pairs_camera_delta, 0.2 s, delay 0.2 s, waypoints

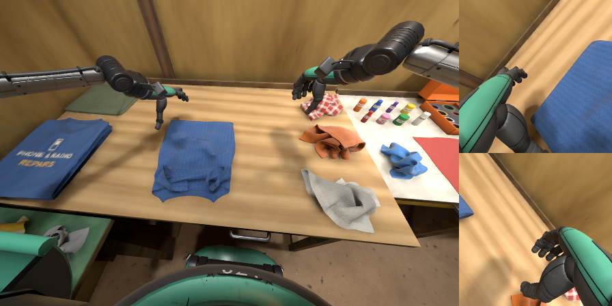R 226 -155 473, -1 52 86, -29 -82 49, 52, tips 15 13 124, 21 80 125, 4 80 125, -13 81 121, -28 82 109. L -204 -139 562, 2 59 81, -40 74 -53, 96, tips 15 36 107, 21 -130 107, 4 -130 108, -13 -131 105, -31 -125 83. Base. Head 6 46. Camera 1281, -1 -60 -80

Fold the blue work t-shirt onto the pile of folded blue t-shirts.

R: position x=+0 y=+0 z=+0 thumb thumb_x=+0 thumb_y=+0 thumb_z=+0 index index_x=+0 index_y=+0 index_z=+0 middle middle_x=+0 middle_y=+0 middle_z=+0 ring ring_x=+0 ring_y=+0 ring_z=+0 little little_x=+0 little_y=-1 little_z=+0 | L: position x=-10 y=-10 z=+1 rotation rx=+0.1 ry=-5.5 rz=-6.9 thumb thumb_x=+0 thumb_y=+0 thumb_z=+0 index index_x=+0 index_y=+0 index_z=+0 ring ring_x=+0 ring_y=+1 ring_z=+0 little little_x=+0 little_y=+0 little_z=+0 | base forward=+0 left=+0 turn_left=+0.0
